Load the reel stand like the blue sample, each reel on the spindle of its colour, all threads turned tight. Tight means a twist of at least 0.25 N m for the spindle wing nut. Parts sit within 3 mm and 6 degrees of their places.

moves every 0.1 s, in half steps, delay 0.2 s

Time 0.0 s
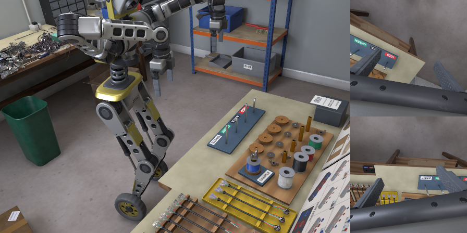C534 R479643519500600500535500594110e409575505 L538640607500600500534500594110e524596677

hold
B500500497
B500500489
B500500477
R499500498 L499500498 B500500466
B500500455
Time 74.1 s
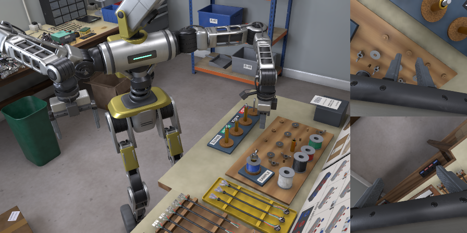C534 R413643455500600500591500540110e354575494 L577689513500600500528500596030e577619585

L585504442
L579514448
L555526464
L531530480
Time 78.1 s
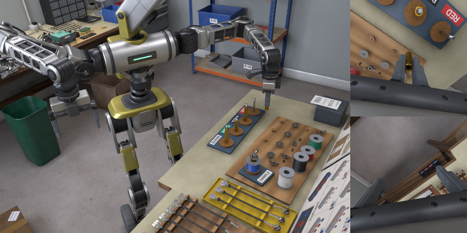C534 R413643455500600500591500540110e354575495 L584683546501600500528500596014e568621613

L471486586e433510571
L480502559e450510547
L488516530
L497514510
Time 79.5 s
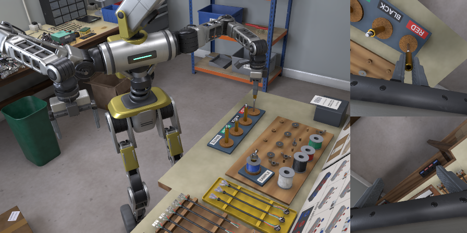C534 R413643455500600500591500540110e354575495 L577683568501600500528500596014e550625634

hold
hold
hold
L500514500
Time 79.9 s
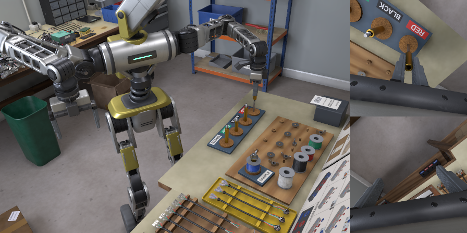C534 R413643455500600500591500540110e354575495 L577684567500600500528500596014e550625634

L500532500
L501544502
L500548500e505504496
L500548500
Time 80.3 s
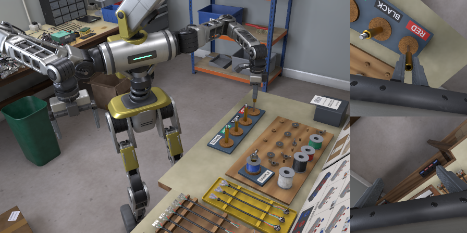C534 R413643455500600500591500540110e354575495 L577689568500600500528500596014e551624634

L500546500
L500536500
L500522500
L500510500
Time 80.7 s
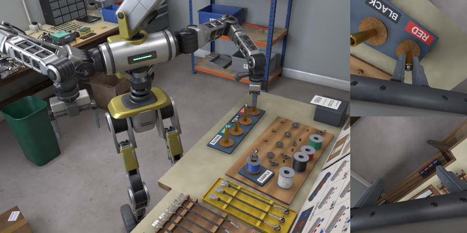C534 R413643455500600500591500540110e354575495 L577699568500600500528500596014e552624633

hold
hold
L500502500500500500540
L500502500500500500540
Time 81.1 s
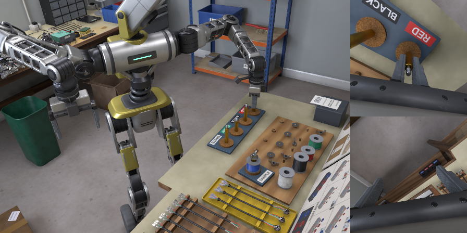C534 R413643455500600500591500540110e354575495 L577701568501600500528500596014e553624632

L500500500500500500532
hold
hold
hold
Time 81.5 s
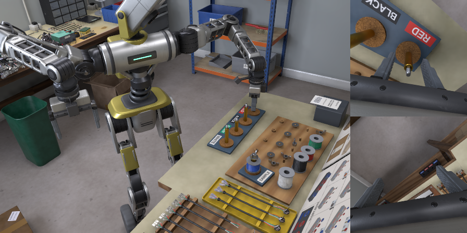C534 R413643455500600500591500540110e354575495 L577701568501600500528500596064e553624632

L505494492
L515484479499498498500
L533480457e531506469
L552484435499496496500
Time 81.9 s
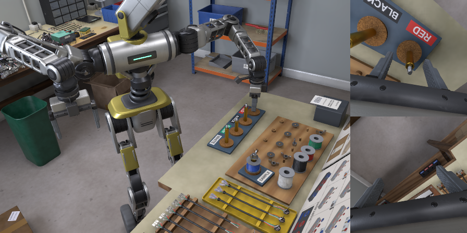C534 R413643455500600500591500540110e354575495 L578700566501600500527500596064e554624632

L563490418498494494500
L567492412500496494500
L569492411498496494500
L569494411498494494500
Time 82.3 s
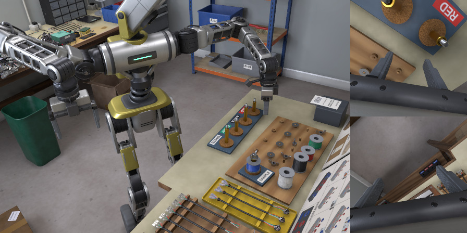C534 R413643455500600500591500540110e354575495 L589697552504600499524500597064e563624620

L569496411498494494500
L569496411498496494500
L567496412500496494500e524486396
L567496412500494494500e514488392
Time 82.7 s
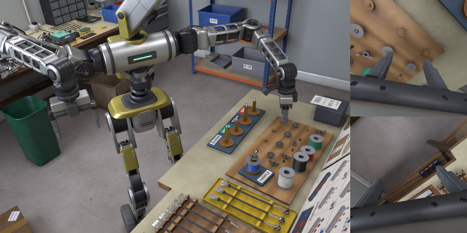C534 R413643455500600500591500540110e354575495 L605696532507600498520500598064e574621600

L567498414498494494500e507496390
L566502416498496494500e498508385
L558504428500496494500e489514393
L544506447
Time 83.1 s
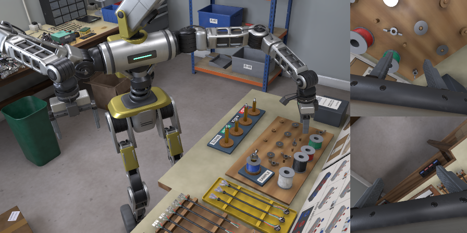C534 R413643455500600500591500540110e354575494 L619695513511599498516500599064e577619576

L525506471499498496500
L511504489
hold
hold
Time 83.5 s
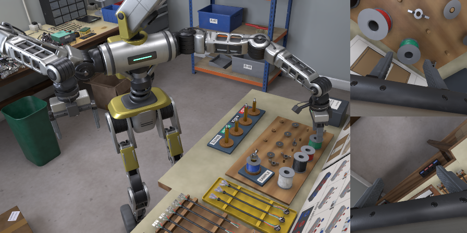C534 R413643455500600500591500540110e354576495 L626697503513599498515500599064e574622557

hold
L501522502
L501544502
L498548501
L500538500
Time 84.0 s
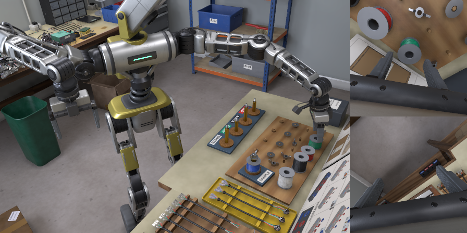C534 R413643455500600500591500540110e354576495 L627697503514599497514501599064e574623557

L500520500
L500506500
hold
hold
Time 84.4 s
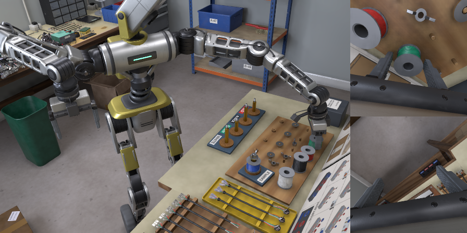C534 R413643455500600500591500540110e354576495 L627706503514599498514500599064e573628554

L500500500500500500460
L500500500500500500460
L500500500500500500460
L500500500500500500490
L500500500500500500490
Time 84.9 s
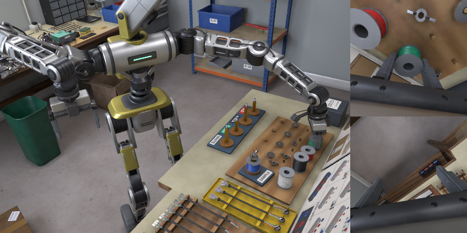C534 R413643455500600500591500540110e354576495 L627706503514599497514501599050e573628554

L500500500500500500490
L498498501
L493482503
L481466507
L455458517
L431458527
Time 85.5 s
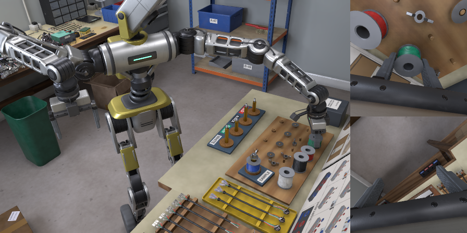C534 R413643455500600500591500540110e354576495 L626704503514599497514500599050e574626556

L416460533
L408464534
L404468535
L405470537
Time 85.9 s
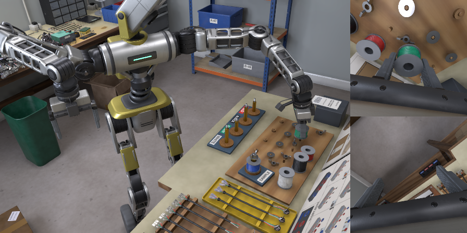C534 R413643455500600500591500540110e354576495 L610695509514599497515501599050e577618572

L405472537
L404474535
L404474535
L402474536
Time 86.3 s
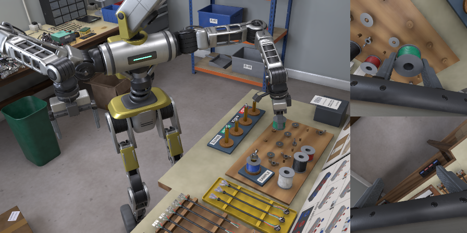C534 R413643455500600500591500540110e354576495 L590689517514599497515501599050e577617587

L403476538
L405478537
L406482534
L412488532
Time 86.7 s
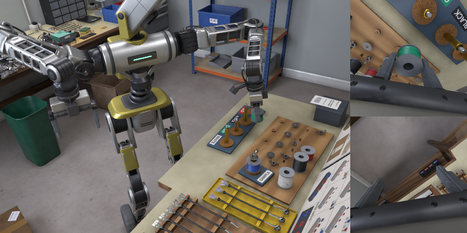C534 R413643455500600500591500540110e354576495 L569684525514599497515501599050e575619596

L438502524
L468516512
L489516504
hold
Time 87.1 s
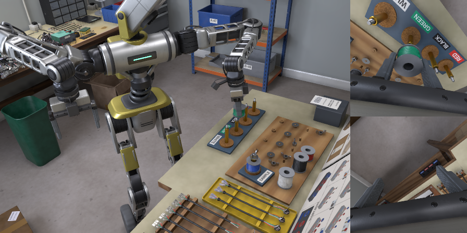C534 R413643455500600500591500540110e354576495 L554682530514599497514501599050e574619597

L498500501
hold
hold
L499504498
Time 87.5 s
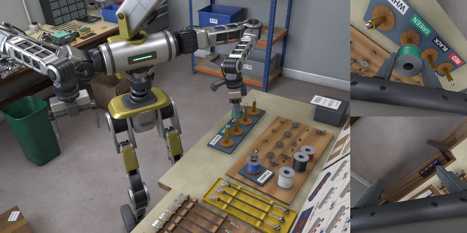C534 R413643455500600500591500540110e354576495 L552684531514599497514501599050e575619597

L497510499e500494494
L497516499e500496494
L499520498e500500494
L500518500e500502496
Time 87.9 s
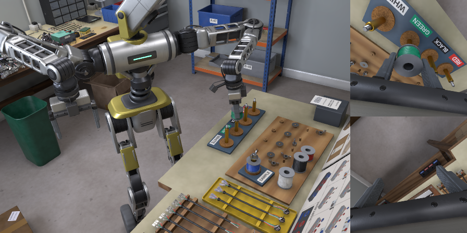C534 R413643455500600500591500541110e354575495 L552686531514599498514500599050e575619596

L500512500e499500496
L500510500e499500496
L500510500e500500496
L500508500
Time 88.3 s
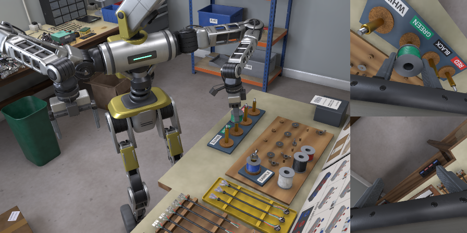C534 R413643455500600500591500540110e354575495 L552689531514599498514500599050e575619595

L500508500
hold
L500502500
hold
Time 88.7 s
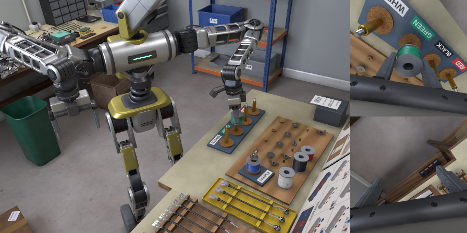C534 R413643455500600500591500540110e354575495 L552691531514599497514501599050e575619595

hold
L500516500
L500532500
L500544500
L500548500
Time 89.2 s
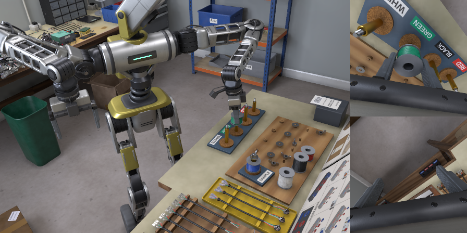C534 R413643455500600500591500540110e354575495 L552692530514599497514501599050e575619594

L500538500
L500524500
L500512500
hold
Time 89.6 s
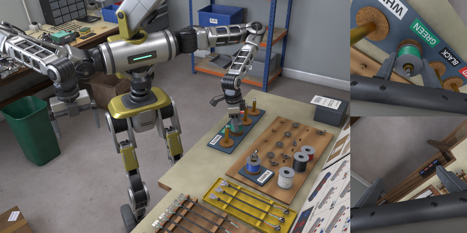C534 R413643455500600500591500540110e354575495 L552702530514599498515500599050e576620590

hold
L498500501500502500514
hold
L500500500500500500500
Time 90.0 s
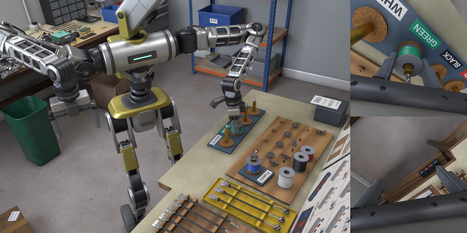C534 R413643455500600500591500540110e354575495 L552704531514599497515501599050e576621590

hold
L500496500
L500478500
L501454497499502498500
L504430488499504498500
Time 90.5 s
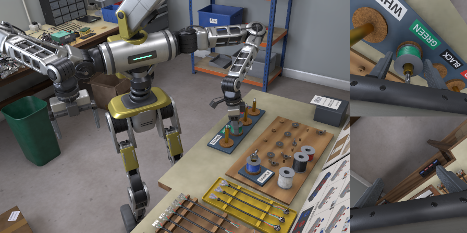C534 R413643455500600500591500540110e354575495 L552704531514599497515501599064e576621590

L510416475501508497500
L520422452501508497500
L528438429500508500500
L535460413500508500500
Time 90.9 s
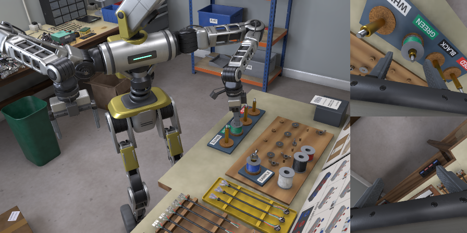C534 R413643455500600500591500540110e354575495 L553690528515599497518501598064e576619592

L539478406501508497500
L539494401499508498500
L539502401499508498500e493484417
L539508401499508498500
